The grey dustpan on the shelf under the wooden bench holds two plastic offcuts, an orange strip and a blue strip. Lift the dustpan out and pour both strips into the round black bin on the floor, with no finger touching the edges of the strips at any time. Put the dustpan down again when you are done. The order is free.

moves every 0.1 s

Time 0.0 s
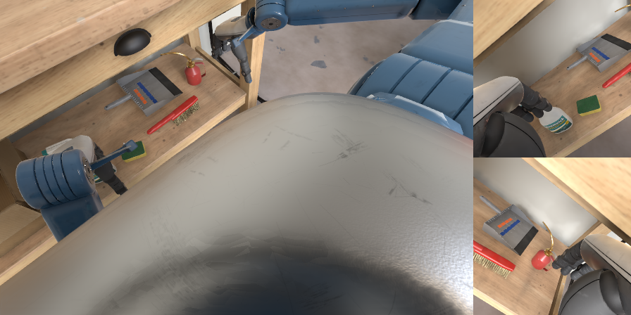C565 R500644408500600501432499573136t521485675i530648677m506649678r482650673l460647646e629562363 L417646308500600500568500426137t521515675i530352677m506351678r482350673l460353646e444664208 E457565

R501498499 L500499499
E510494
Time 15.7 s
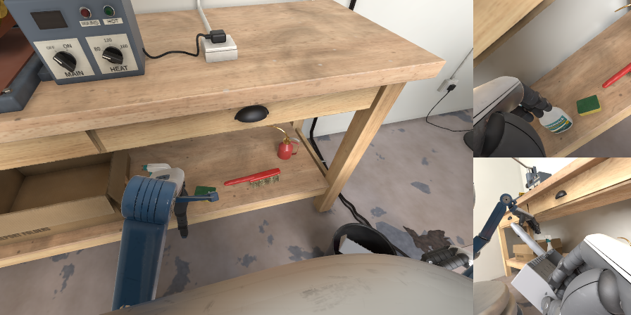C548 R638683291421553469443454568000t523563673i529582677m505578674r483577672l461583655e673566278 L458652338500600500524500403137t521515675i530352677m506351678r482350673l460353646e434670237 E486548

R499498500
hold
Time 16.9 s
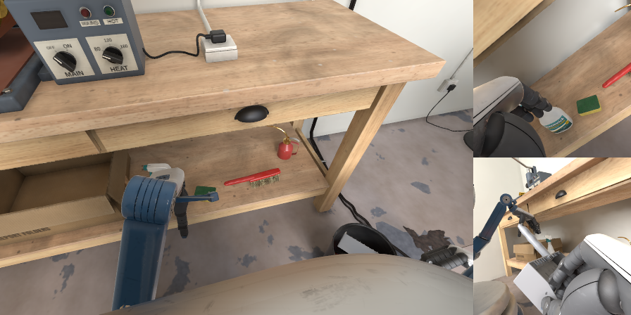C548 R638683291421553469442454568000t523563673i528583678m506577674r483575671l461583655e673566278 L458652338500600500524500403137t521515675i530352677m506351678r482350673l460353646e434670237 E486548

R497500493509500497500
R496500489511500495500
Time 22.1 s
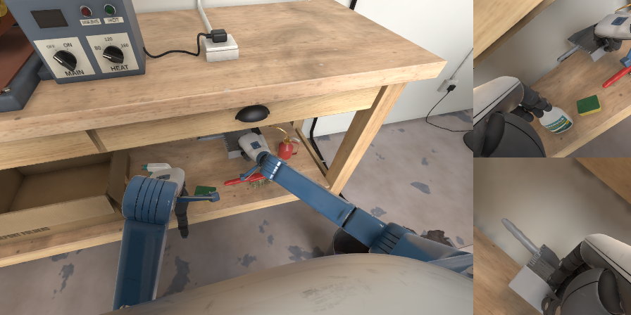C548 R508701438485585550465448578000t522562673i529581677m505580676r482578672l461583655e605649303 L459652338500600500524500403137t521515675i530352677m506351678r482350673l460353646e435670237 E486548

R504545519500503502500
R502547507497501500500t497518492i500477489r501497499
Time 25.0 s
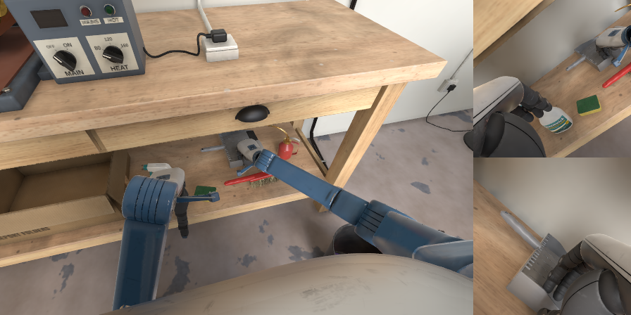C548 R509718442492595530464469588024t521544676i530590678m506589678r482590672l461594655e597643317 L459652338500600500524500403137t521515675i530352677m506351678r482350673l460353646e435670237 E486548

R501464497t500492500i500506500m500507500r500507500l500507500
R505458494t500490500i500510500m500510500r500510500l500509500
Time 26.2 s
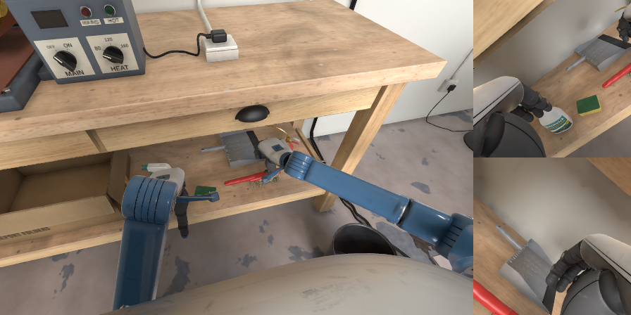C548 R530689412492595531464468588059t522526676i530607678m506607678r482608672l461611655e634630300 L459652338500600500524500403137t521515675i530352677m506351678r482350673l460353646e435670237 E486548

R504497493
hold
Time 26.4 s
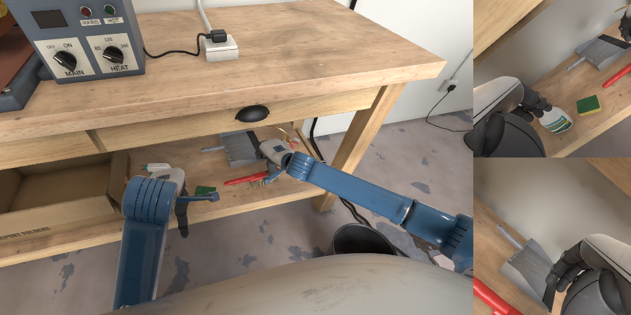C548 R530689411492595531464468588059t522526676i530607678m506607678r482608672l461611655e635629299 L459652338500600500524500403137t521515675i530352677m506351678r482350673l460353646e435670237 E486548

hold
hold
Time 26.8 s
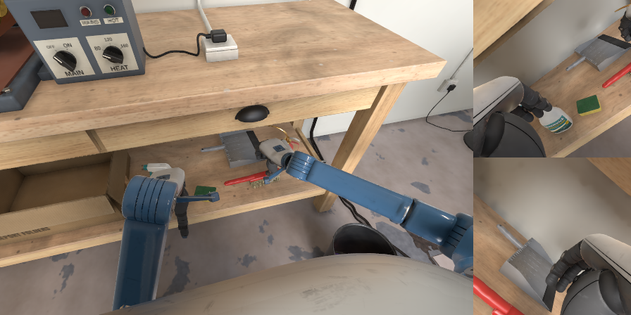C548 R530689411492595530464469588059t522526676i530607678m506607678r482608672l461611655e636629300 L459652338500600500524500403137t521515675i530352677m506351678r482350673l460353646e435670237 E486548

hold
hold
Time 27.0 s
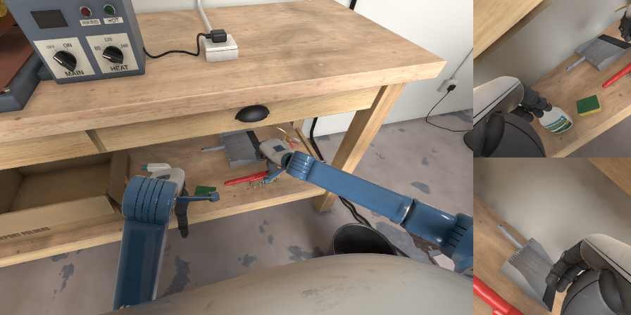C548 R530689411492595530464469588059t522526676i530607678m506607678r482608672l461611655e636629300 L459652338500600500524500403137t521515675i530352677m506351678r482350673l460353646e435670237 E486548

hold
hold
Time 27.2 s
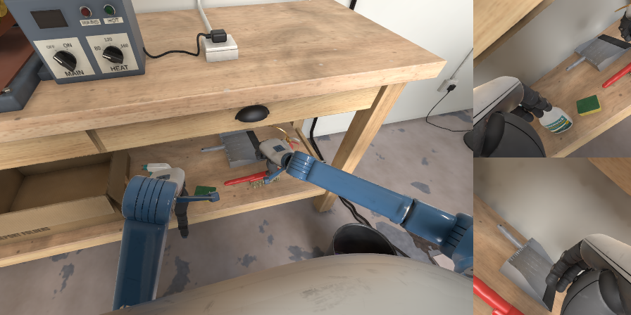C548 R530689411492595530464469588059t522526676i530607678m506607678r482608672l461611655e636629300 L459652338500600500524500403137t521515675i530352677m506351678r482350673l460353646e435670237 E486548

done
